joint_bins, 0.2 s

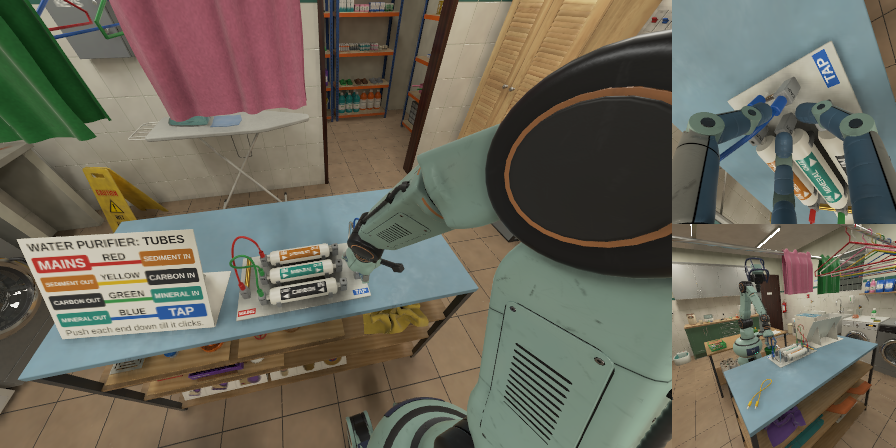R joints -12 10 133 -41 16 -66, 409 44 115, 34 -9 -94, -40 89 -23, 26, tips 0 -21 147, 18 11 147, -18 10 147. Torso joints 294. Base. Head -12 46. Camera 51 194 687, 68 -14 -72, -20 -98 0

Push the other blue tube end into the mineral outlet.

109 126 132 86 146 201 47 128 128 128 128 128 128 128 128 128 128 128 128 128 128 128
